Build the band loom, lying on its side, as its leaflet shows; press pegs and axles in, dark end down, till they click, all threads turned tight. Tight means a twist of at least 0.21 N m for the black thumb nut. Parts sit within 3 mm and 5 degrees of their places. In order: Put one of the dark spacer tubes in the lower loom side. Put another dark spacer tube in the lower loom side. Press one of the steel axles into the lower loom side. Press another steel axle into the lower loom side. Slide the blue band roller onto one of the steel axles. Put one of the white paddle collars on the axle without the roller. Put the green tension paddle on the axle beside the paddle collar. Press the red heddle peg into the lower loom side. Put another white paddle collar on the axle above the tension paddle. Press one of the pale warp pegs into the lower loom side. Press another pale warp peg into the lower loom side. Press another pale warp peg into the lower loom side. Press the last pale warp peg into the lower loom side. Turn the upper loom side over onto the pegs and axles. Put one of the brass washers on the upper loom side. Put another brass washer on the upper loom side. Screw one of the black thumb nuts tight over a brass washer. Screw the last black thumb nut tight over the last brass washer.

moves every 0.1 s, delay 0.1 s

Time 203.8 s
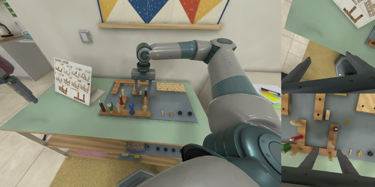C544 R503609364500600499600500492065e588541359 L357587318500600500589500546128e343533235 E472543

R484502572e472500509
R484503572
R484504572
R484504572
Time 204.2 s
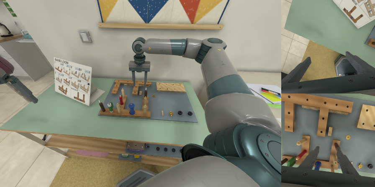C544 R497609390500600499600500492065e577542363 L357587318500600500589500546128e343533235 E472543

R485504573
R485506572
R486516567
R487529557
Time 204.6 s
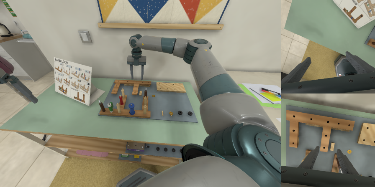C544 R493610409500600498600500492065e567543365 L357587318500600500589500546128e343533235 E472543

R491544540
R496553523
R499551510
R501542503
